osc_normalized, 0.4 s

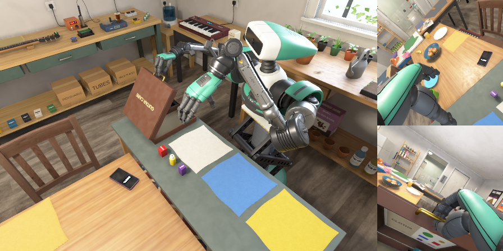R 473 -369 1090, 62 27 -74, 73 15 66, 2, tips 15 35 124, 24 53 125, 6 51 125, -10 43 56, -22 41 51. L 535 173 1244, 0 -1 -100, -100 0 0, 96, tips 15 12 123, 21 -106 124, 4 -106 125, -13 -107 122, -28 -104 102. Base. Camera 807 680 1717, -31 -66 -68, -89 46 -4

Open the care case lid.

[0.252, 0.052, 0.150, -0.033, 0.126, 0.000, 1.00, 0.000, 0.000, 0.000, 0.003, 0.007, 0.002, 0.000, 0.000, 0.000, 0.000, 0.000, 0.000, 0.000, 0.000, 0.000, 0.000, 0.000, 0.000, 0.000, 0.000, 0.000, -1.00, 0.000, 0.000, 0.000, 0.000, 0.000, 0.000, 0.000, 0.000, 0.000, 0.000, 0.000, 0.000, 0.000, 0.000, 0.000, 0.000, 0.000, 0.000]
